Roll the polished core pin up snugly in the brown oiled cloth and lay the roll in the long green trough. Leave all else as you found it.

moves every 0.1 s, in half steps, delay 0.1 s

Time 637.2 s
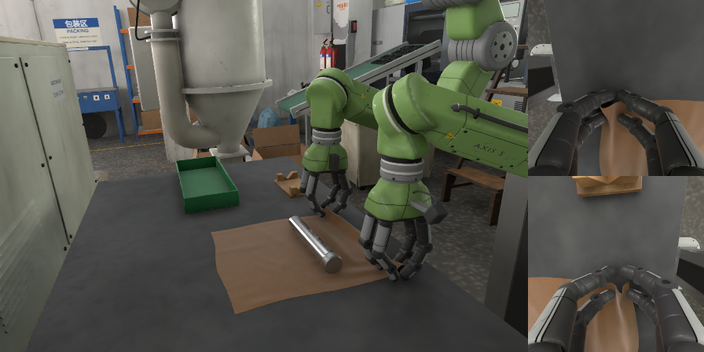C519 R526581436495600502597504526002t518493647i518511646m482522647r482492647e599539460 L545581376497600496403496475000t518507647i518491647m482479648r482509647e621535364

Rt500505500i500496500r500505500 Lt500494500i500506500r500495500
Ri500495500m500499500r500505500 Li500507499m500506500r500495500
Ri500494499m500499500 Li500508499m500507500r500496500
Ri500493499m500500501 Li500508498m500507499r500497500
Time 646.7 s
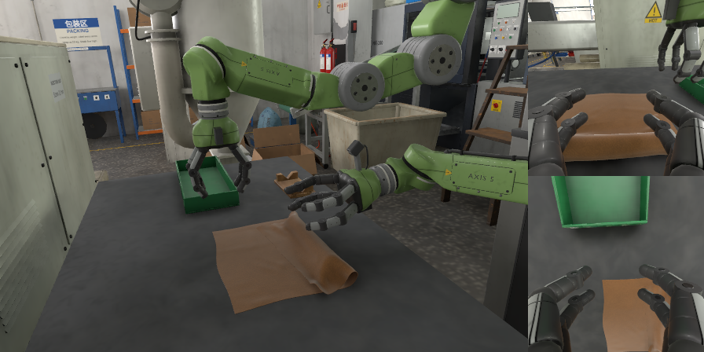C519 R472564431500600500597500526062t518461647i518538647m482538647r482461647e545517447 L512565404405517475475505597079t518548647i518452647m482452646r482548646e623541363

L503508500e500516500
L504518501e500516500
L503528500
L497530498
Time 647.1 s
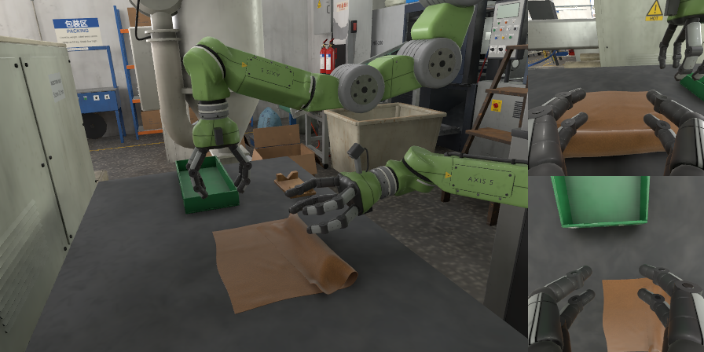C519 R472564431500600500597500526062t518461647i518538647m482538647r482461647e545518447 L512567404405518474475506597079t518548647i518452647m482452646r482548646e623543363

L481528492
L460516489
L446514485
L438514482
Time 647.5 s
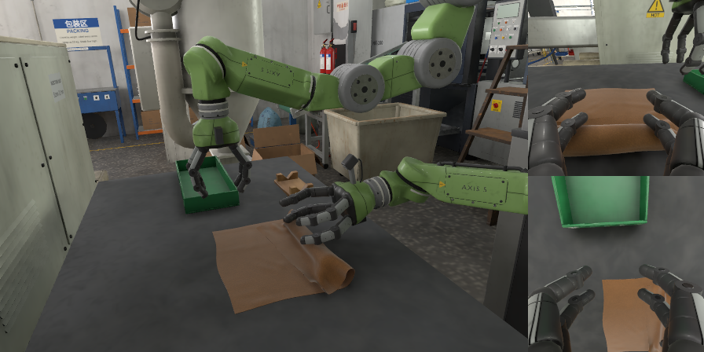C519 R472564431500600500597500526062t518461647i518538647m482538647r482461647e545518447 L508571403405517474474504597079t518548647i518452647m482452646r482547646e621544366

L435516479
L435514479496500499500
L438512479r500500501
L442510480
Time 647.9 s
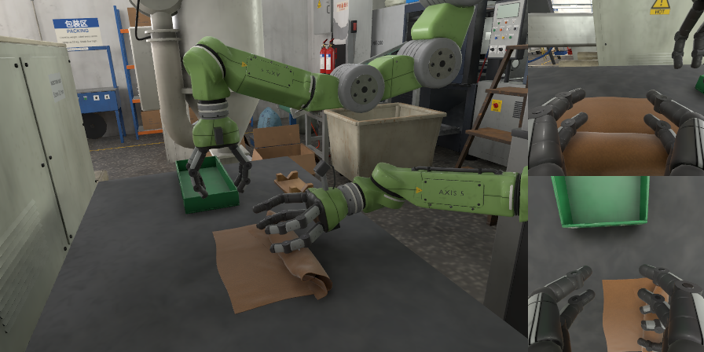C519 R472564431500600500597500526062t518461647i518538647m482538647r482461647e545518447 L494573399405517474474504597079t518548647i518452647m482452646r482548646e614544370

L461498485
L488484493
L532472505r500499500
L569468516
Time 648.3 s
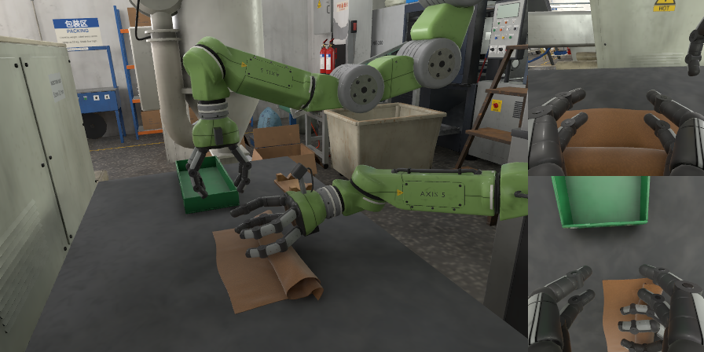C519 R472564431500600500597500526062t518461647i518538647m482538647r482461647e545518447 L486572396405518474474505597079t518548647i518452647m482452646r482549647e609543372

L578474518
L563482514
L535492507
L512498504
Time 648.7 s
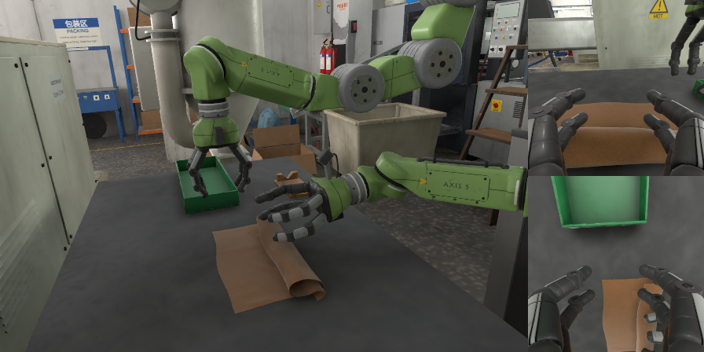C519 R472563431500600500597500526062t518461647i518538647m482538647r482461647e545518447 L499567400405517474475506597079t518548647i518452647m482452646r482548647e617543368

hold
hold
L502506497
L502514494
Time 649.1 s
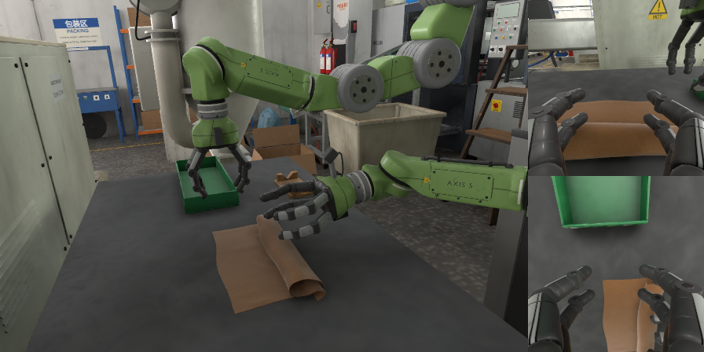C519 R471564431500600500597500526062t518461647i518538647m482538647r482461647e545518447 L500567400405517474474506597079t518548647i518452647m482452646r482548647e618543368

L495522491
L483524489503500500500
L464520487
L450514486
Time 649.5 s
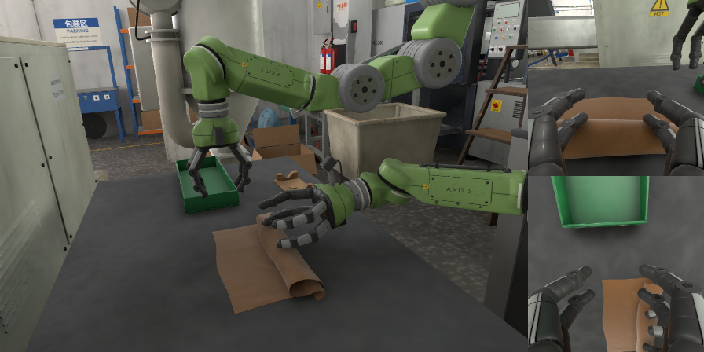C519 R472564431500600500597500526062t518461647i518538647m482538647r482461647e545518447 L498571399405517474474505597079t518548647i518452647m482452646r482548647e617544368

L441512481
L439512480r500500499
L439512480
L439512480
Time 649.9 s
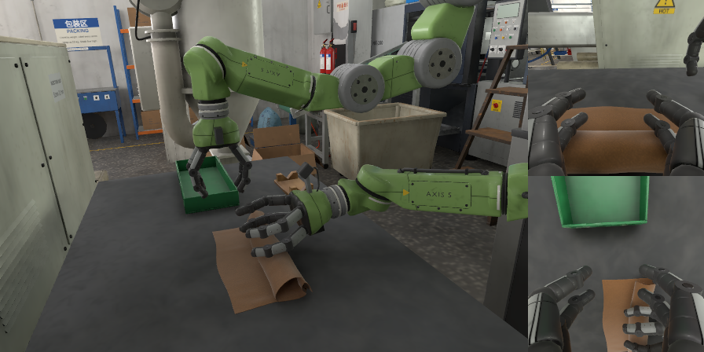C519 R472564431500600500597500526062t518461647i518538647m482538647r482461647e545518447 L486572396405517474474503597079t518548647i518452647m482452646r482548647e610543372

L439510480
L445508482
L469494488r500499501
L497480495
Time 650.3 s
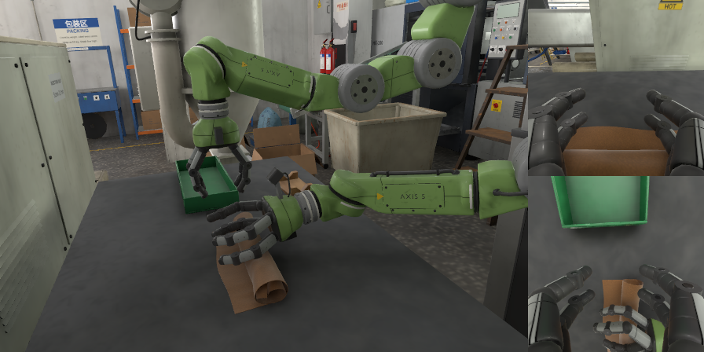C519 R472564431500600500597500526062t518461647i518538647m482538647r482461647e545518447 L474573392405518474474504597079t518548647i518452647m482452646r482549646e600542375

L539470508
L573470517
L578478518
L560484514
